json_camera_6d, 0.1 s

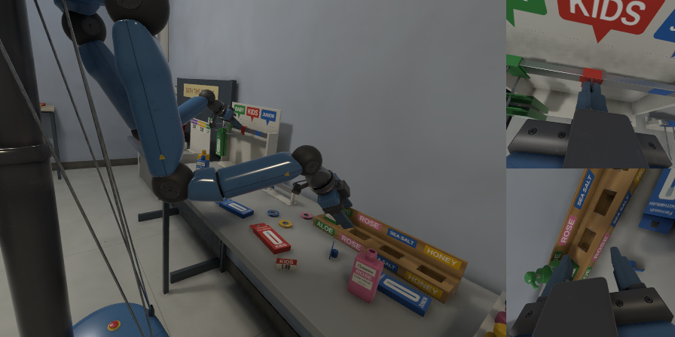R 264 129 716, 60 66 45, -23 68 -70, 62. L -74 -217 1298, 61 47 64, 58 29 -76, 4. Base. Camera 421, 10 -95 -28
{"right": {"position": [0.264, 0.129, 0.716], "rotation": [0.765, -0.317, -0.560, -0.230, 0.678, -0.698], "gripper": 0.062}, "left": {"position": [-0.074, -0.217, 1.298], "rotation": [0.546, -0.833, 0.091, 0.576, 0.295, -0.762], "gripper": 0.004}, "base": [0.000, 0.000, 0.000]}

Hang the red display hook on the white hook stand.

{"right": {"position": [0.264, 0.129, 0.716], "rotation": [0.765, -0.317, -0.560, -0.230, 0.678, -0.698], "gripper": 0.062}, "left": {"position": [-0.074, -0.216, 1.298], "rotation": [0.551, -0.829, 0.095, 0.576, 0.296, -0.762], "gripper": 0.030}, "base": [0.000, 0.000, 0.000]}
